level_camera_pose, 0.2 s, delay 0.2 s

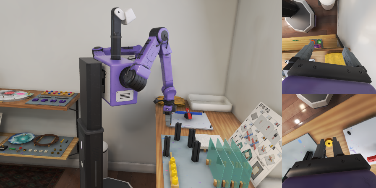R 203 606 1416, 7 100 -2, 31 0 95, 26. L -4 433 1946, 0 100 0, 31 0 95, 94. Base. Camera 666, 1 29 96, 100 -5 0
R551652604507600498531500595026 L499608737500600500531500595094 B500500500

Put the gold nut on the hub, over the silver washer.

R551647604507600498528500596000 L503608735504600499530500595054
